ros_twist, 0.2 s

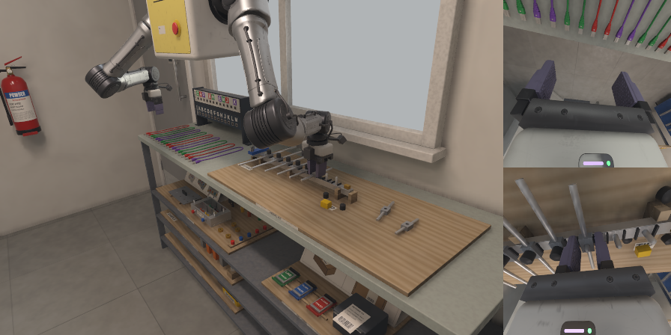R 230 -324 871, 0 0 -100, -3 -100 0, 26. L 39 569 991, 0 0 -100, 0 -100 0, 94. Base. Camera -567 -1048 1337, 54 75 -38, 79 -61 -6

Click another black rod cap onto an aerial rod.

right_twist: {linear: {x: -0.009, y: -0.017, z: 0.073}, angular: {x: 0.00, y: 0.00, z: -0.02}}
right_gripper: {position: 0.034}
left_twist: {linear: {x: 0.000, y: 0.000, z: 0.000}, angular: {x: 0.00, y: 0.00, z: 0.00}}
left_gripper: {position: 0.094}
cmd_vel: {linear: {x: 0.000, y: 0.000}, angular: {z: 0.00}}
